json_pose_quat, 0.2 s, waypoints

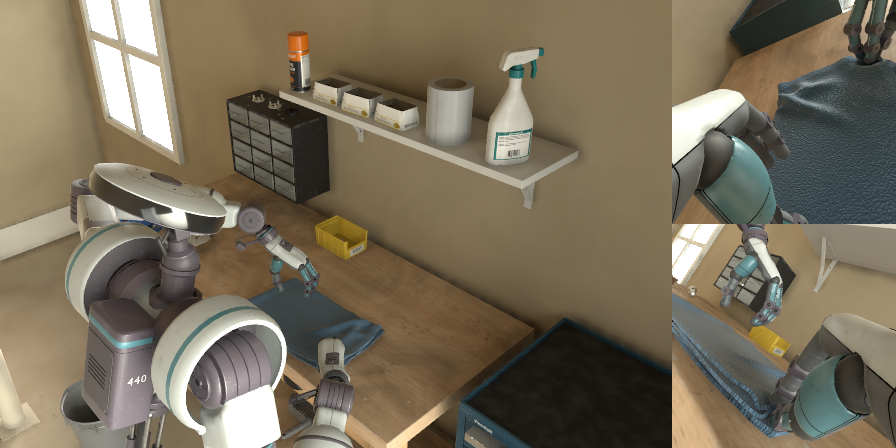R 483 31 33, 46 46 -77, 54 54 64, 0, tips 21 47 155, 30 67 156, 6 65 155. L 574 299 91, 2 -2 -100, -52 85 -3, 65, tips 21 -16 153, 30 -101 154, 6 -101 155. Camera -391 -1009 1255, 57 65 -50, 74 -67 -3
{"right": {"position": [0.483, 0.031, 0.033], "rotation": [0.132, 0.357, 0.869, 0.316], "gripper": 0.000, "thumb": [0.021, 0.047, 0.155], "index": [0.030, 0.067, 0.156], "middle": [0.006, 0.065, 0.155]}, "left": {"position": [0.574, 0.299, 0.091], "rotation": [0.008, -0.272, 0.962, -0.013], "gripper": 0.065, "thumb": [0.021, -0.016, 0.153], "index": [0.030, -0.101, 0.154], "middle": [0.006, -0.101, 0.155]}}

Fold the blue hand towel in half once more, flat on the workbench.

{"right": {"position": [0.483, 0.031, 0.032], "rotation": [0.132, 0.358, 0.869, 0.316], "thumb": [0.022, 0.065, 0.149], "index": [0.029, 0.053, 0.151], "middle": [0.006, 0.061, 0.153]}, "left": {"position": [0.551, 0.336, 0.092], "rotation": [0.002, -0.191, 0.981, -0.013], "thumb": [0.022, -0.015, 0.153], "index": [0.030, -0.101, 0.155]}}
